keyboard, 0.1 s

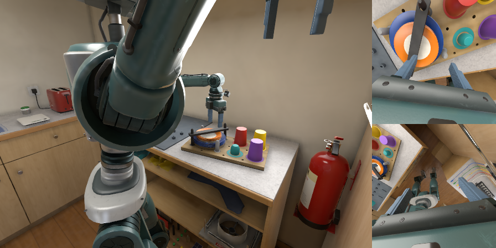R 204 -34 401, 0 100 0, 28 0 -96, 110. L 140 338 865, 1 100 0, 44 0 -90, 76. Base. Camera 1341, -1 37 93, 100 2 0

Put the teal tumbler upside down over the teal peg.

L> a21 f1 w13 q1
